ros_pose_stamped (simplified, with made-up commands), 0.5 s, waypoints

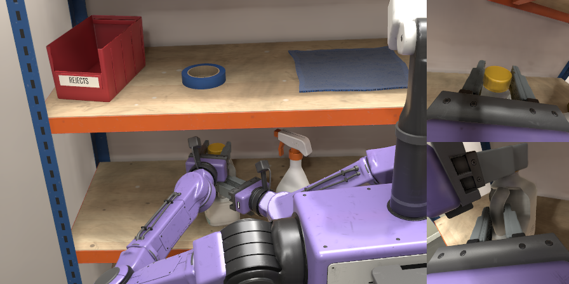R 614 245 974, 79 61 -5, 61 -79 -1, 25. L 665 249 1048, 94 -33 1, -33 -94 1, 46. Camera -707 340 1807, 88 -5 -47, -9 -99 -6
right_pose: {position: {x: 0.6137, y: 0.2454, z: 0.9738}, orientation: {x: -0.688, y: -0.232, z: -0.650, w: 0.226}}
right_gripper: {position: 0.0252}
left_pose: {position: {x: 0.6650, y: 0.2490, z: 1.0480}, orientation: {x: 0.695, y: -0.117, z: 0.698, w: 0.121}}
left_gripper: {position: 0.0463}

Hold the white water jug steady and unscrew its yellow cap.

right_pose: {position: {x: 0.6138, y: 0.2472, z: 0.9737}, orientation: {x: -0.687, y: -0.235, z: -0.649, w: 0.226}}
right_gripper: {position: 0.0192}
left_pose: {position: {x: 0.6638, y: 0.2506, z: 1.0479}, orientation: {x: 0.705, y: -0.029, z: 0.708, w: 0.033}}
left_gripper: {position: 0.0643}
